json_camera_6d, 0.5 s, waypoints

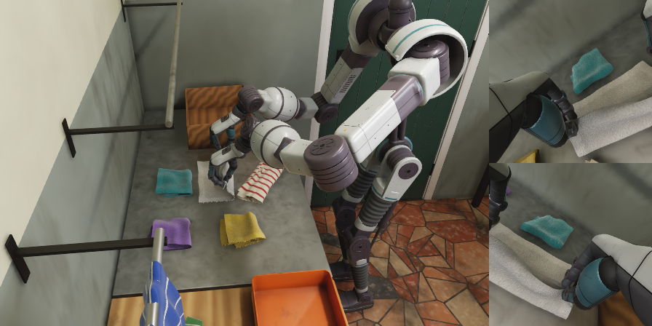R -91 -59 1783, -1 80 60, -100 5 -8, 0, tips 22 44 154, 32 64 155, 6 64 154. L -79 62 1618, 0 80 60, 99 -7 10, 1, tips 23 -50 151, 30 -72 154, 6 -71 154. Base. Camera 1913, -1 -80 -60
{"right": {"position": [-0.091, -0.059, 1.783], "rotation": [0.090, 0.601, -0.794, -0.996, 0.049, -0.076], "gripper": 0.000, "thumb": [0.022, 0.044, 0.154], "index": [0.032, 0.064, 0.155], "middle": [0.006, 0.064, 0.154]}, "left": {"position": [-0.079, 0.062, 1.618], "rotation": [-0.121, -0.592, 0.797, 0.993, -0.072, 0.098], "gripper": 0.001, "thumb": [0.023, -0.050, 0.151], "index": [0.030, -0.072, 0.154], "middle": [0.006, -0.071, 0.154]}, "base": [0.000, 0.000, 0.000]}

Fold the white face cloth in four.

{"right": {"position": [-0.116, -0.039, 1.798], "rotation": [0.091, 0.602, -0.793, -0.994, 0.105, -0.034], "gripper": 0.000, "thumb": [0.024, 0.068, 0.145], "index": [0.029, 0.050, 0.148], "middle": [0.007, 0.058, 0.151]}, "left": {"position": [-0.104, 0.085, 1.629], "rotation": [-0.120, -0.592, 0.797, 0.991, -0.121, 0.059], "gripper": 0.000, "thumb": [0.024, -0.063, 0.146], "index": [0.030, -0.061, 0.149], "middle": [0.007, -0.066, 0.151]}, "base": [0.000, 0.000, 0.000]}
